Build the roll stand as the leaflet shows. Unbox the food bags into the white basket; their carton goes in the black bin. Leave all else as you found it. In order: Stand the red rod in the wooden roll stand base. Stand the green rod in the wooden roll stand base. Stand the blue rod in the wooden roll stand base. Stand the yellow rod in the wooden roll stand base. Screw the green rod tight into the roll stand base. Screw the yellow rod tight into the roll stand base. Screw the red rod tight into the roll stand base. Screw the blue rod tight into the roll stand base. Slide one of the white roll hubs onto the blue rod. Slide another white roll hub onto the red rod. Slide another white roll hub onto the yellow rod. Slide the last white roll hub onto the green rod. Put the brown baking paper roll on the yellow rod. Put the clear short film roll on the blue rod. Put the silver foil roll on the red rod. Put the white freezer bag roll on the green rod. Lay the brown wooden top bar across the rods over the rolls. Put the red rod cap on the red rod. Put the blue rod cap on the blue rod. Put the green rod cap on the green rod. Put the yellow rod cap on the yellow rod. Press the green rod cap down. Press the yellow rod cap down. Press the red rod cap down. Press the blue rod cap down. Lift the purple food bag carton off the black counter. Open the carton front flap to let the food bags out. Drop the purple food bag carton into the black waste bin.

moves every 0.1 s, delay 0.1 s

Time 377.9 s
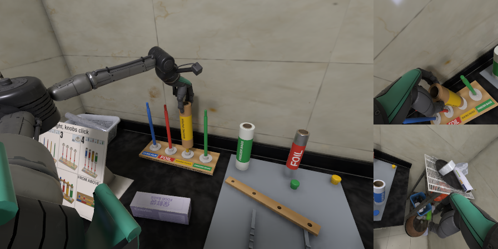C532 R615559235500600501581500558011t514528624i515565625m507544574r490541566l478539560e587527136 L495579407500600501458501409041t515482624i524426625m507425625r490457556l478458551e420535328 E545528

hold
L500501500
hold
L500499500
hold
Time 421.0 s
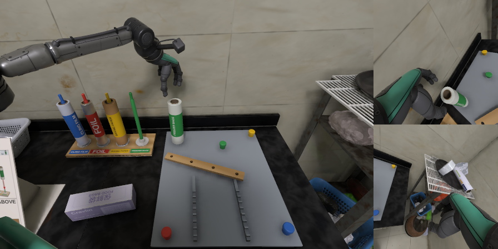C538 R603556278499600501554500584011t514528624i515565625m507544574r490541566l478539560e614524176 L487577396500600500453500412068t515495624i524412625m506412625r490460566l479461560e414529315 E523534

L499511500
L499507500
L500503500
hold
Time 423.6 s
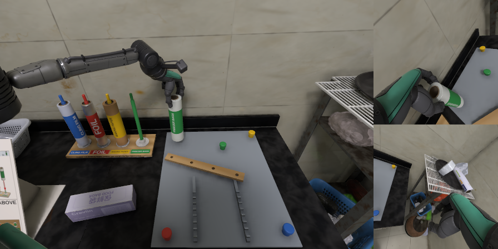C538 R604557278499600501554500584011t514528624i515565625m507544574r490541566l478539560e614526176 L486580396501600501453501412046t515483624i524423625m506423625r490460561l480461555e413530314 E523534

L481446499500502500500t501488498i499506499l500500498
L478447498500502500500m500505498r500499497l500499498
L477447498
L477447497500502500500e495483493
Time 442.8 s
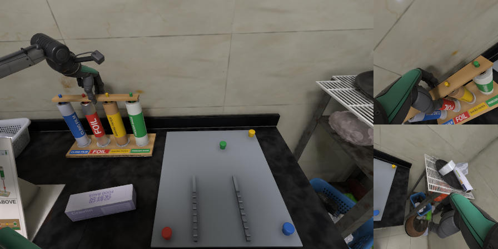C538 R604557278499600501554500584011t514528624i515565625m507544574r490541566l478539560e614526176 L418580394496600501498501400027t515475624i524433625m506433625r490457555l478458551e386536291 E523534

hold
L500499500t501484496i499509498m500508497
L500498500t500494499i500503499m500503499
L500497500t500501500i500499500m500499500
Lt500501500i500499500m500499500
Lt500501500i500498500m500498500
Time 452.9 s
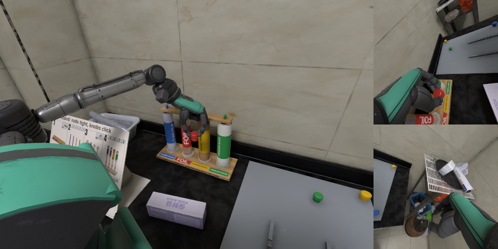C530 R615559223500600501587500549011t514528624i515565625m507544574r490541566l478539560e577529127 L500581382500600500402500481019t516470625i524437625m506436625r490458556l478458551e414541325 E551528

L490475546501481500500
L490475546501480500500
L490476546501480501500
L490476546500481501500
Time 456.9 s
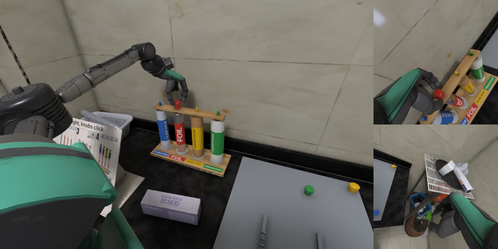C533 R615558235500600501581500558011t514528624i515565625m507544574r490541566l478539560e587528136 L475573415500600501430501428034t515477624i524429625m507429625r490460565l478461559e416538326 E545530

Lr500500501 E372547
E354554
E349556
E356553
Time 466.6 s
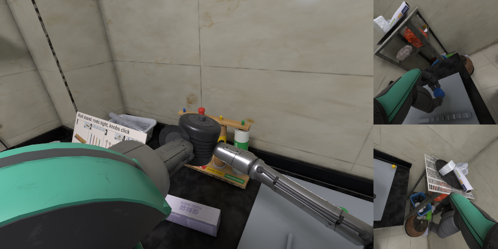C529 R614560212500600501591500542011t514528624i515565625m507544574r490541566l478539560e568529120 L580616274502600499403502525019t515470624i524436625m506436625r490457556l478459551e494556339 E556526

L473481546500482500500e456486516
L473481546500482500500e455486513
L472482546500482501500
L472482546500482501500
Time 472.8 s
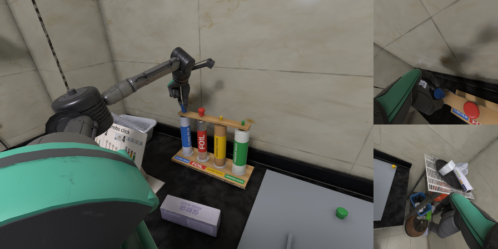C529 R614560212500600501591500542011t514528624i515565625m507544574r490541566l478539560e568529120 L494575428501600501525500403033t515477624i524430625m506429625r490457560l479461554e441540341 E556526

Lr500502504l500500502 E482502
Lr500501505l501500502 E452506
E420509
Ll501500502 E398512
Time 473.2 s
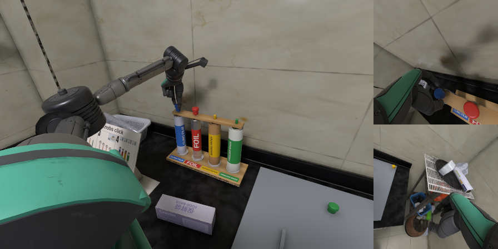C530 R615560229500600501584500554011t514528624i515565625m507544574r490541566l478539560e583529132 L464574425501600501539500408034t515477624i524429625m506429625r490460565l479461557e425539332 E548527

Ll500500502 E398512
E420509
hold
hold
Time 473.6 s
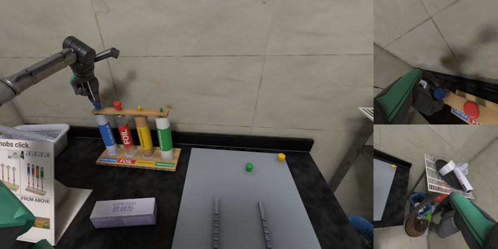C534 R606558271499600501559500581011t514528624i515565625m507544574r490541566l478539560e611527169 L396573401500600501569500428034t515477624i524429625m506429625r490460566l478461559e392538300 E527530

hold
hold
hold
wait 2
L505482499500502500500t500501500i500499500m500499500
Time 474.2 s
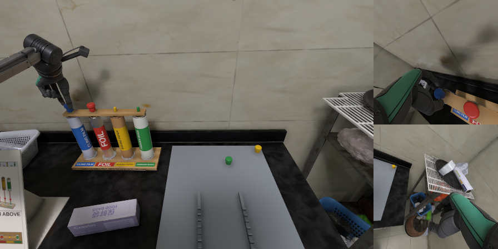C534 R605558274499600501557500582011t514528624i515565625m507544574r490541566l478539560e613527172 L392573398500600501571500429034t515477624i524429625m506429625r490460566l478461559e390538297 E525530

L513466498500504500500
L531469497500510500500i500499500m500499500
L548486496500515501500t500501500
L556498495500518501500
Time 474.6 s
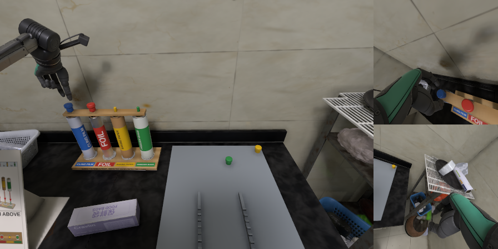C534 R605558274499600501557500582011t514528624i515565625m507544574r490541566l478539560e613527172 L400563397500600501563501423035t515478624i524428625m506428625r490460566l478461559e391537298 E525530

L557501495500518500500
L557503495499519499500
L557504495499519499500
L557505495500519500500e506499508
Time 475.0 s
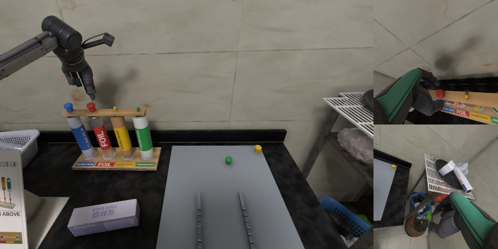C534 R605558274499600501557500582011t514528624i515565625m507544574r490541566l478539560e613527172 L424563394500600501541501409036t515479624i524428625m506428625r490460566l478461559e393538300 E525530

L557506495500518500500e508497509
L557506495500518499500
L557507495500518499500
L556510495500518500500
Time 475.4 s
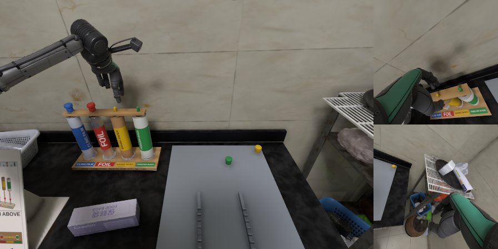C534 R605558274499600501557500582011t514528624i515565625m507544574r490541566l478539560e612527172 L447566392500600501516501401036t515479624i524428625m506428625r490460566l478461559e397537304 E525530

L555514495500518500500
L553519495500518499500
L551524495500517499500
L549527495500516500500
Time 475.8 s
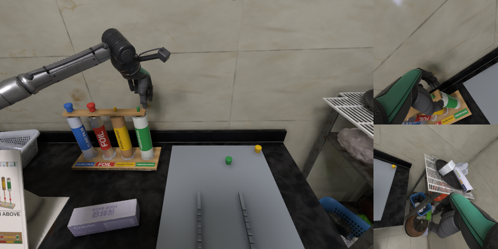C534 R605558274499600501557500582011t514528624i515565625m507544574r490541566l478539560e612527172 L470572389500600501491501400036t515479624i524428625m506428625r490460566l478461559e404539310 E525530

L549529495500516500500e520507514
L549529496500516500500e522507514
L549528496500516499500e522507513
L549529495500516499500
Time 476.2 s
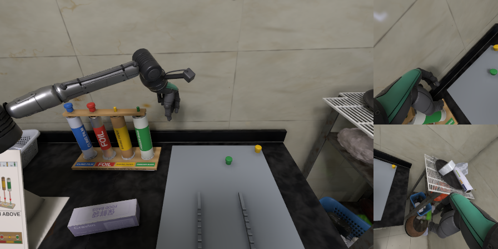C534 R605558274499600501557500582011t514528624i515565625m507544574r490541566l478539560e612527172 L493586387500600500465500406036t515479624i524428625m506428625r490460566l478461559e413542316 E525530

L549529495500516500500
L549529495500516500500
L549529496501516499500
L549529495501516499500
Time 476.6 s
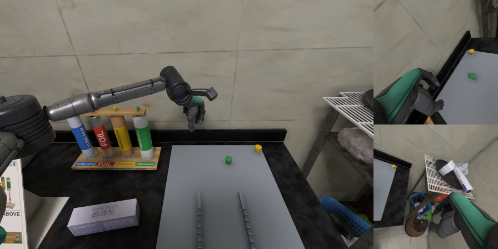C534 R605558274499600501557500582011t514528624i515565625m507544574r490541566l478539560e612527172 L513598384500600500445500417036t515479624i524428625m506428625r490460566l478461559e426547320 E525530

L548529495500516500500e537511508
L548529496500515500500e540510506
L545530496500514500500
L534530497501511499500
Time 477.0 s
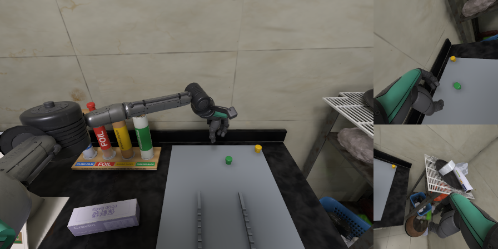C534 R605558274499600501557500582011t514528624i515565625m507544574r490541566l478539560e612527172 L533610382500600500428499431036t515479624i524428625m506428625r490460566l478461559e442553323 E525530

L521528498501507499500
L508523500
L502517500
L499511501
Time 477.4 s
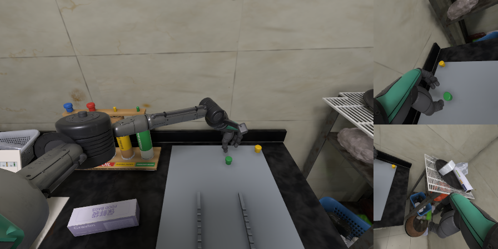C534 R605558274499600501557500582011t514528624i515565625m507544574r490541566l478539560e612527172 L538619381500600500424500435036t515479624i524428625m506428625r490460566l478461559e448557322 E525530

L499507500500500500500
hold
L500501500
hold
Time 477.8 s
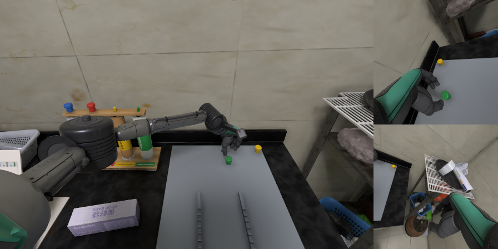C534 R605558274499600501557500582011t514528624i515565625m507544574r490541566l478539560e612527172 L538622381500600500424500435036t515479624i524428625m506428625r490460566l478461559e449558322 E525530

hold
L500512500
L500524500
L500526499
L501518500
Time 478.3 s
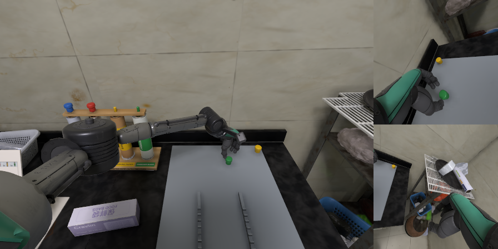C534 R605558274499600501557500582011t514528624i515565625m507544574r490541566l478539560e612527172 L538630381500600500424500435036t515479624i524428625m506428625r490460566l478461559e451562320 E525530

L500509500
hold
hold
hold
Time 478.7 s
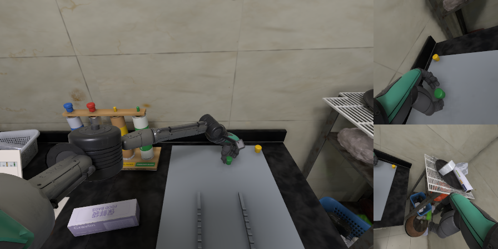C534 R605558274499600501557500582011t514528624i515565625m507544574r490541566l478539560e612527172 L539632381500600500424500435036t515479624i524428625m506428625r490460566l478461559e451563320 E525530

L500501501t500494500i500505500m500506500
L500502501t500489500i500511500m500511500
Lt500496500i500501500m500501500
Lt501492498i499503499m500503498r500500498l501500498
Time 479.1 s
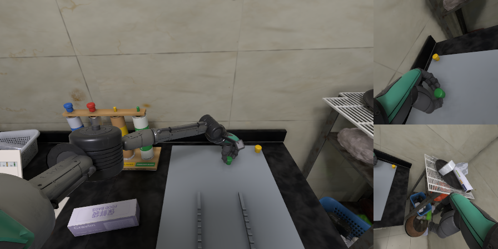C534 R605558274499600501557500582011t514528624i515565625m507544574r490541566l478539560e612527172 L538633382500600500424500435024t515472624i524433625m506434625r490460566l478461559e452563320 E525530

Lt501489497i499505498m500505498r500500497
Lr500500497l501500497
L500498500r500500497
L500490500r500500497l501500498
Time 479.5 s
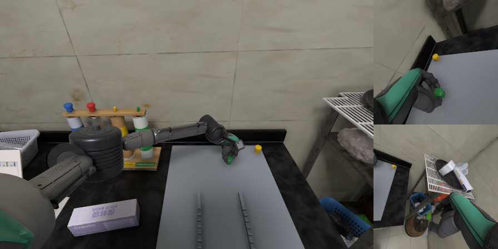C534 R605558274499600501557500582011t514528624i515565625m507544574r490541566l478539560e612527172 L538632381500600500424500435020t515469624i524435625m506436625r490460562l479461556e452563320 E525530

L498480500r500500497l500500498e493489504
L490469501t501490497r500500497l500500498e482483505
L479463502500501500500
L467461504r500499497l500499498
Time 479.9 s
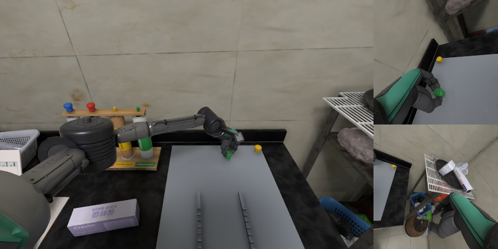C534 R605558274499600501557500582011t514528624i515565625m507544574r490541566l478539560e612527172 L534621382500600501424501436019t515469624i524435625m506436625r490460559l479461554e445557322 E525530

L459462505500502500500
L455464506
L455465506499502500500t500491498r500499499l500499499
L455466505
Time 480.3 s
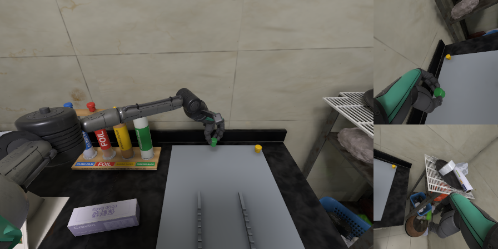C534 R605558274499600501557500582011t514528624i515565625m507544574r490541566l478539560e613527172 L515605385500600501422501437019t515469624i524435625m506436625r490459557l478459552e429552321 E525530

L455466506e467483491
L455466506500501500500r499499499l500499499
L455466506500502500500
L455466505
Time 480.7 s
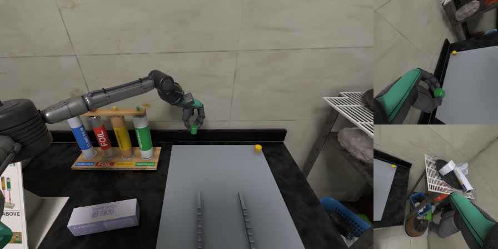C534 R605558274499600501557500582011t514528624i515565625m507544574r490541566l478539560e612527172 L499592387500600501421501439019t515469624i524435625m506436625r490458556l478458551e416546317 E525530

L455466506499502500500
L456466506
L456466506500501500500
L455466506500501500500
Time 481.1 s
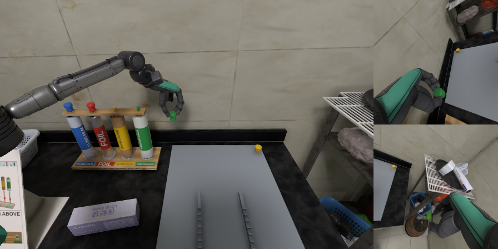C534 R605558274499600501557500582011t514528624i515565625m507544574r490541566l478539560e612527172 L481578390501600501420501440019t515469624i524435625m506436625r490458556l478458551e407542312 E525530

L454467506500502500500
L455467506
L456470505
L464482504499501500500
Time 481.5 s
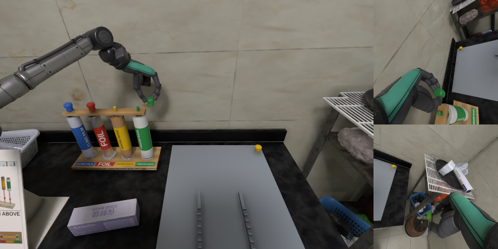C534 R605558274499600501557500582011t514528624i515565625m507544574r490541566l478539560e613527172 L460564393501600502419502441019t515469624i524435625m506436625r490458556l478458551e403539309 E525530

L473495504e495495495
L486506502500501501500
L494510501
L500511500
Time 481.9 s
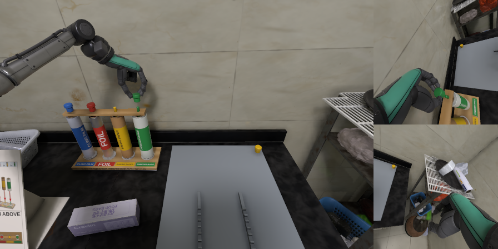C534 R605558274499600501557500582011t514528624i515565625m507544574r490541566l478539560e613527172 L455566394500600501418501442019t515469624i524435625m506436625r490458556l478458551e401538308 E525530

L500507500
L501504500
hold
L500500500
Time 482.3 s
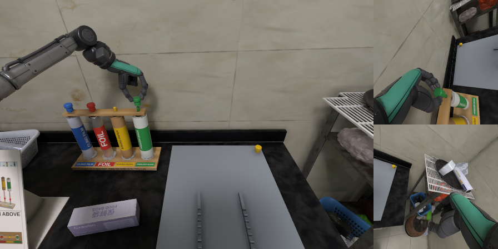C534 R605558274499600501557500582011t514528624i515565625m507544574r490541566l478539560e613527172 L455568394500600501418501442019t515469624i524435625m506436625r490458556l478458551e401539307 E525530

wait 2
L499501499
L498503498
L498504499t502491498m499505498r500499500
L499504500
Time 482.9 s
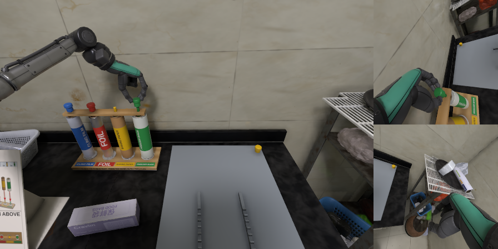C534 R605558274499600501557500582011t514528624i515565625m507544574r490541566l478539560e613527172 L454569394500600501418501442019t515469624i524435625m506436625r490458556l478458551e400539307 E525530

L500505500
L501506499
L501506499
L500506500
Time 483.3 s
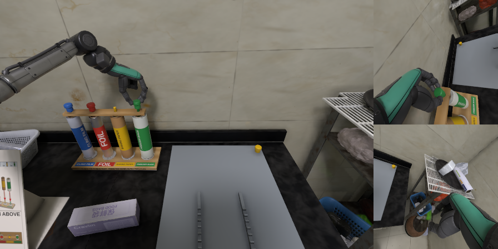C534 R605558274499600501557500582011t514528624i515565625m507544574r490541566l478539560e613527172 L454572394500600501418501442019t516469624i524435625m505436625r490457556l478458551e400540306 E525530

hold
Lt500492498i500504500m501504499
hold
hold
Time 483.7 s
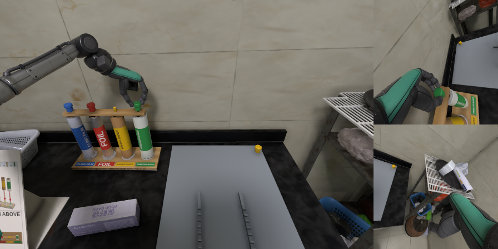C534 R605558274499600501557500582011t514528624i515565625m507544574r490541566l478539560e612527172 L454573394500600501418501442019t515469624i524435626m506436625r490457556l478458551e400540306 E525530

L500498499t500494499i499503499m500503499
L500497499t500498499i500501499m500501499
Lt500501500i500499500m499500500
Li500498500m500499500
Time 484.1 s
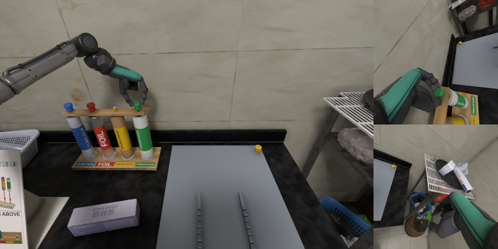C534 R605558274499600501557500582011t514528624i515565625m507544574r490541566l478539560e613527172 L454572394500600501418501442021t515470624i524434625m506435625r490457556l478458551e400540306 E525530

Lt501502500i500498500m500498500
Lt501502500i500497500m500497500
Lt500506500i500495500m500495500r500501502l500501501
Li500497500r500503503l500502504
